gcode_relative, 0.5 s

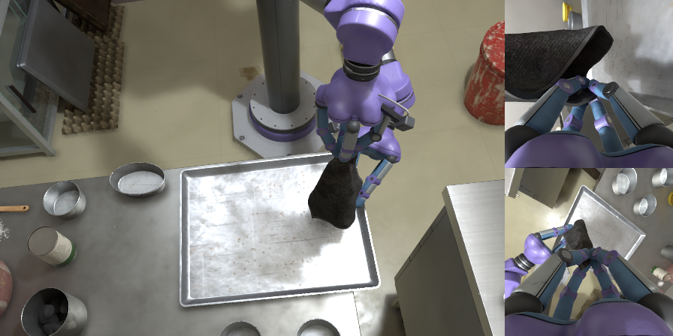R 818 -41 325, 24 -13 -96, -37 -93 4, 1, tips 0 -8 179, 9 2 181, 1 13 180, -13 8 178. L 828 0 94, 75 -55 -37, -65 -50 -57, 0, tips 0 10 181, 13 3 181, -1 -10 184, -9 0 183. Camera 1230 -235 1094, -48 1 -88, 20 97 -10

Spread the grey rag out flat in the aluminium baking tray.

T1 G91 G1 X0.9 Y-4.5 Z-1.2 A-0.6 B-0.5 C1.9 S0.0
T2 G91 G1 X0.8 Y-1.1 Z4.0 A0.5 B-0.1 C-0.5 S0.0
